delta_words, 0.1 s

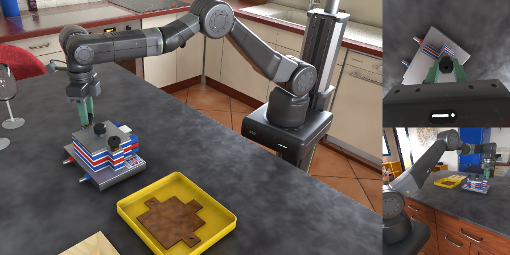R -288 507 846, 0 100 0, 12 0 99, 28. Base. Camera 628, 2 53 85, 100 -4 0

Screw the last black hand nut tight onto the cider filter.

R right 1 cw 29 close 28 B500500500
